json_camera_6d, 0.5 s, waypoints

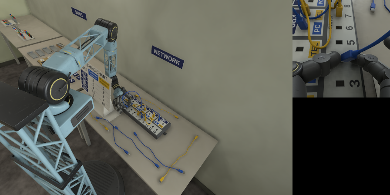R -154 73 1355, 52 85 -2, -73 43 -53, 13, tips 0 -12 164, 30 82 178, 0 24 170, -30 73 178. Base. Camera 1050, 6 -72 -69
{"arm": {"position": [-0.154, 0.073, 1.355], "rotation": [0.443, -0.294, -0.847, -0.727, 0.435, -0.531], "gripper": 0.013, "thumb": [0.000, -0.012, 0.164], "index": [0.030, 0.082, 0.178], "middle": [0.000, 0.024, 0.170], "ring": [-0.030, 0.073, 0.178]}, "base": [0.000, 0.000, 0.000]}

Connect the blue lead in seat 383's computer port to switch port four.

{"arm": {"position": [-0.151, 0.077, 1.352], "rotation": [0.443, -0.295, -0.847, -0.727, 0.434, -0.532], "gripper": 0.028, "thumb": [0.000, -0.012, 0.165], "index": [0.030, 0.073, 0.178], "middle": [0.000, 0.040, 0.173], "ring": [-0.030, 0.073, 0.178]}, "base": [0.000, 0.000, 0.000]}
